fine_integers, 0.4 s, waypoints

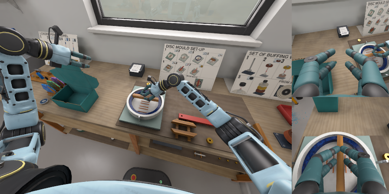R 539 70 102, 9 72 -68, 99 -12 0, 0, tips 19 -7 130, 19 6 130, -19 15 131, -19 -16 131. L 522 351 320, 72 -27 -64, -35 -94 0, 24, tips 19 20 131, 19 -20 131, -19 -20 131, -19 20 131. Base. Camera 131 11 557, 65 8 -76, 12 -99 0
53871,6996,10198,-18571,-16464,-8029,0,1850,-701,13007,1857,635,13029,-1857,1545,13121,-1857,-1630,13072,52153,35114,32000,26768,-4818,12525,2365,1858,2009,13112,1857,-1976,13122,-1857,-2046,13135,-1857,2023,13141,0,0,0

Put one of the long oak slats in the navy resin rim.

53937,6879,9285,-18573,-16461,-8028,0,1850,-593,12959,1857,334,12917,-1857,1062,12979,-1857,-1254,12941,52142,35089,32012,26773,-4823,12526,2352,1858,2009,13144,1857,-1976,13118,-1857,-2042,13138,-1857,1990,13146,-9,-3,1
